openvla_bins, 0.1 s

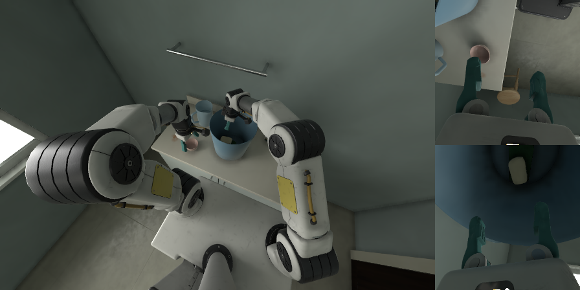R 62 -124 746, -4 29 96, -32 90 -29, 72. L -119 -15 633, 5 50 86, -51 76 -41, 72. Camera 1595, 0 -53 -85

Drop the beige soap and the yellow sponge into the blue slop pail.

130 128 113 128 128 128 255 128 128 128 128 128 128 255
